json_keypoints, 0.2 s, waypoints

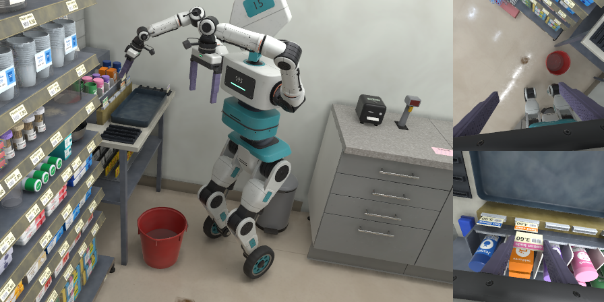R 368 -706 180, 29 -30 -91, 71 70 0, 59. L 428 107 381, 0 0 -100, 0 -100 0, 128. Base. Camera 1307 1252 952, -59 -64 -49, -78 62 12
{"right": {"points": [333.1, -669.9, 288.6, 340.2, -733.6, 179.7, 396.5, -678.1, 179.6]}, "left": {"points": [427.4, 106.6, 500.9, 427.7, 32.6, 381.0, 427.5, 180.6, 380.9]}, "base": [0.0, 0.0, 0.000]}

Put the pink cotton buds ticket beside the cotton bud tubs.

{"right": {"points": [371.1, -637.1, 281.9, 380.8, -698.5, 172.9, 433.0, -646.7, 173.1]}, "left": {"points": [427.7, 106.8, 500.9, 427.8, 32.6, 381.1, 427.6, 180.6, 380.8]}}
